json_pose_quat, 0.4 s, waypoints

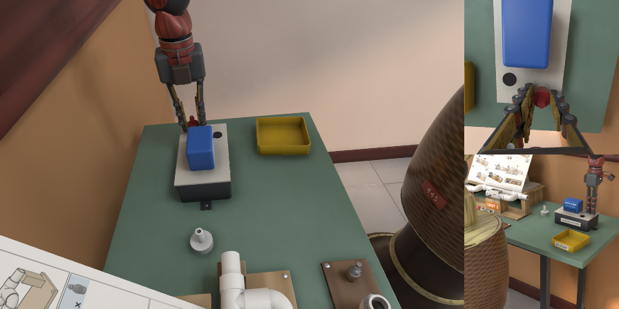R 681 -237 94, 0 0 -100, 100 5 0, 25. Camera 623 277 474, -4 -71 -70, -99 11 -5
{"arm": {"position": [0.681, -0.237, 0.094], "rotation": [0.000, 0.688, 0.726, -0.001], "gripper": 0.025}}

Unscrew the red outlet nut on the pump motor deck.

{"arm": {"position": [0.681, -0.237, 0.093], "rotation": [0.000, 0.304, 0.953, -0.001], "gripper": 0.000}}
